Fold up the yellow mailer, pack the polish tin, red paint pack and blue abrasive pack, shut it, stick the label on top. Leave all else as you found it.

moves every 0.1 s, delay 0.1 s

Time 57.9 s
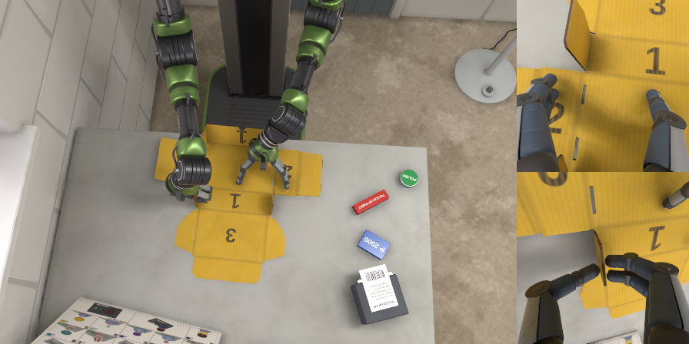C572 R447851343520598494597479491008t500487629i512512630m488512631e439787429 L497856357500583444400504506126t500574645i512428646m488427646e540802468

Rt500505500m500495500
Rt500505500i500495500m500494500
Rt500505500i500495500m500495500 Lt500485505m500532507
Rt500502499i500499500m500498499
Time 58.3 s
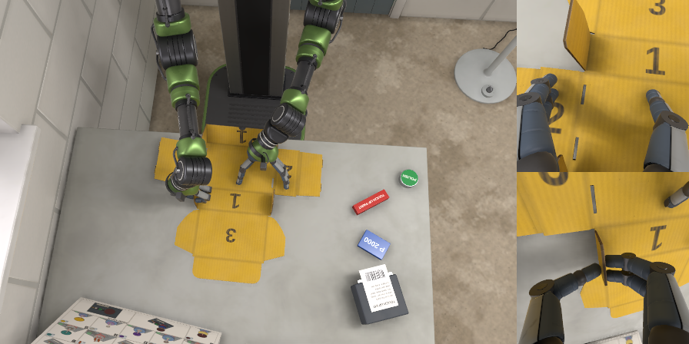C572 R447851343520598494597479491000t500491630i512508631m488508631e439787429 L497856357500583444400504506126t500573645i512428646m488427646e540802468

Rt500506495i500496497m500496496
Rt500510492i500493495m500493494
Rt500511491i500492494m500491494
Rt500511493i500492495 Lm500533506
hold
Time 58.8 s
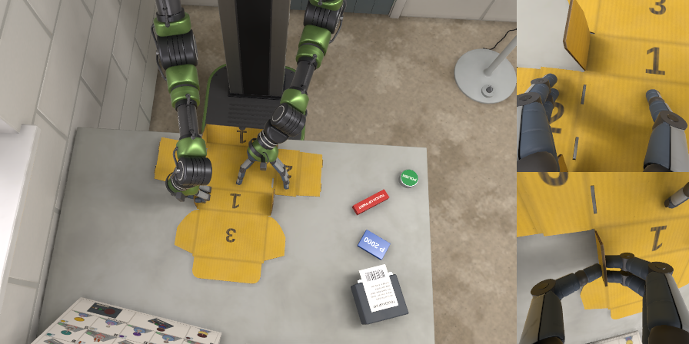C572 R447851343520598494597479491000t500492628i512507629m488507630e439787429 L497856357500583444400504506126t500573645i512428646m488427647e541802468

Rt500510494
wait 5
R500499499
hold
hold
R500500498 Lm500534505
Lt500484505
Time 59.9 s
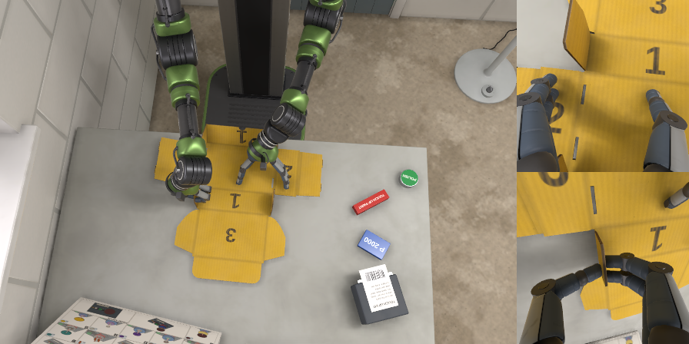C572 R447851343520598494597479491000t500492628i512507630m488507630e439788429 L497856357500583444400505506126t500574645i512428646m488428647e541802468

R500499499
R502495504498501500500
R504492510495501501500
R504490516493502501500
R503490519492502501500
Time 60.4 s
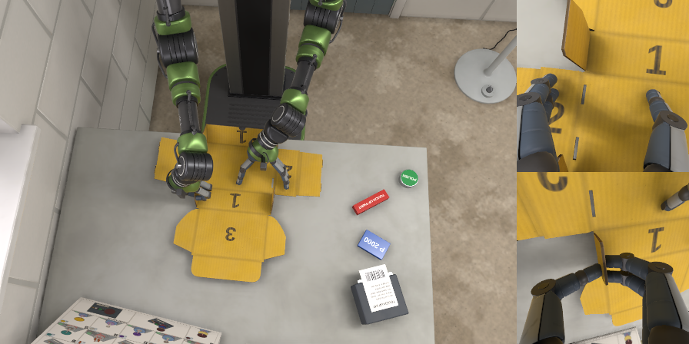C572 R448849346519597489597480491000t500492629i512507630m488507630e439791435 L497856357500583444400504506126t500574645i512428646m488428646e541802469

R503493521492502500500
R502495522493502500500
R502498523493502501500
R502501523493501501500 Lm500534506
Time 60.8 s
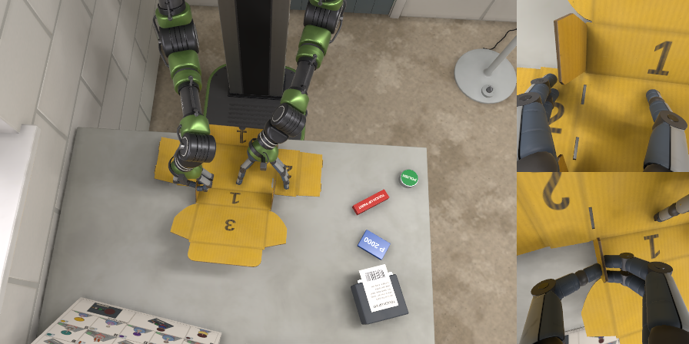C572 R448846352518596479597479490000t500492629i512507630m488507630e438796446 L497856357500583444400504506126t500574645i512428646m488428646e541802468

R503504523493501501500 Lt500483505
R502506523493502500500
R502509523493502500500
R502512522493502501500i500492494m500492496
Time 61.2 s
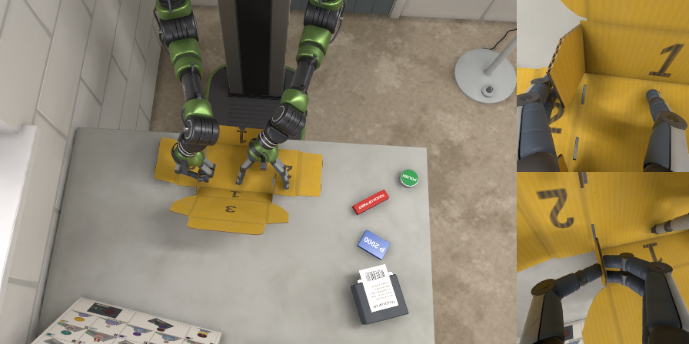C572 R449847359517594469597479491000t500492629i512507630m488507630e436799457 L497856357500583444400505506126t500574645i512428646m488428646e540802468

R502515521493502501500
R501517519493502501500
R501517513
R500517507
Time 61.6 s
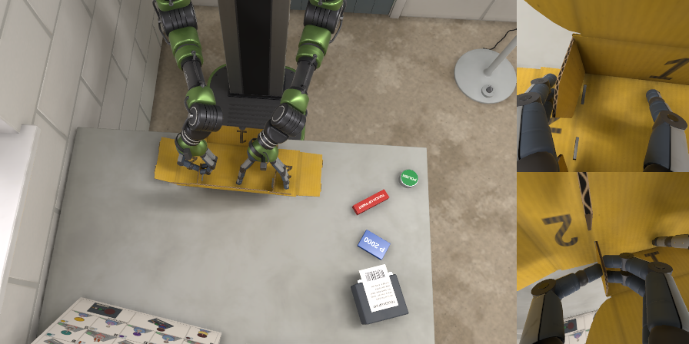C572 R450851365515591460597480491000t500493628i512507630m488508630e434801467 L497856357500583444400505506126t500574645i512428646m488428646e540802468

R500516503
R499516501
Rt500507496i500490493 Lt500482505
hold
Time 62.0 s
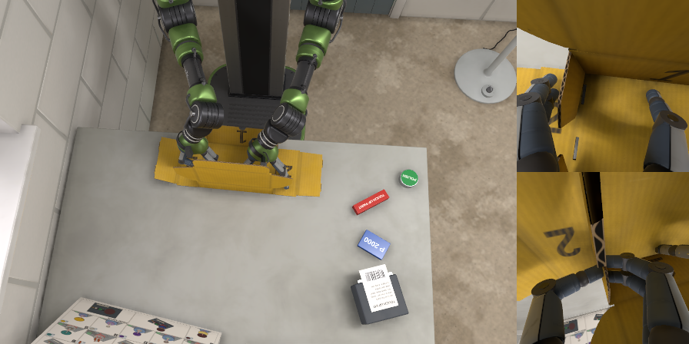C572 R450854366515590460597480491000t500494626i512507630m488508630e434801468 L497856357500582443400505506126t500573645i512428646m488428646e540802468

hold
R500508497
Rt500506498m500490496
L501517502t500485505i500498500m500532507
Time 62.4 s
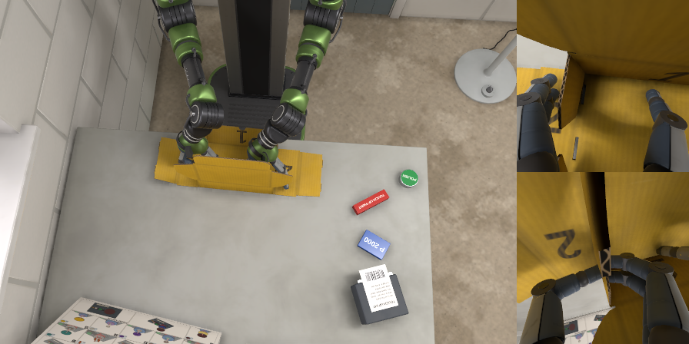C572 R450854366515590460597480491000t500494626i512507629m488508630e434801468 L496856357500582443400505506126t500573645i512428646m488428646e540802468

L501507501501500500500t500485506m500532508
L500496501500500500500t500486506m500531508
L500485501m500530507
L499476499t500493502m500523504
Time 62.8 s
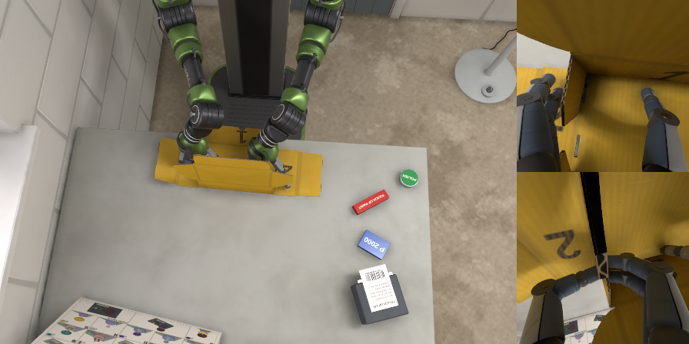C572 R450854365515590460597480491000t500494626i512507629m488508630e434801468 L497854357501582443400505506108t500562651i512426646m488446653e541802469

L499469499t500508497m500505500
Rt500506499i500489493 L500468501500500501500t500509495i500505500m500483495
L500474503502501504500t500501495i500513500m500485493
L500483505503501507500
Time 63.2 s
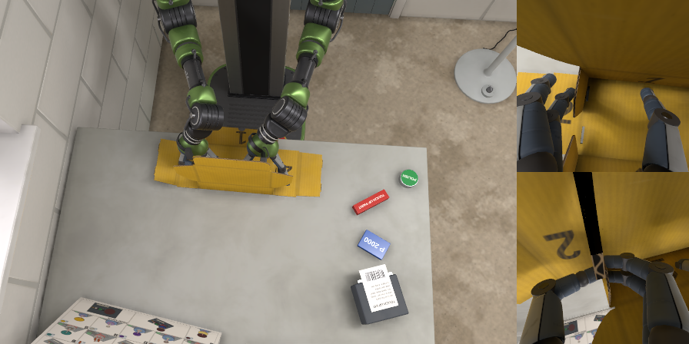C572 R450854365515590460597480491000t500494626i512507629m488508630e434801468 L497844357499583444400503506111t500567647i512432647m488445651e541802469

R499507501 L500489506505502510500t500493498i500511500m500499496
L501493507505502511500t500490499i500512500m500506498
L501493507505502511500t500489500i500512500m500509499
L500493507505502511500t500488500i500512500m500511500
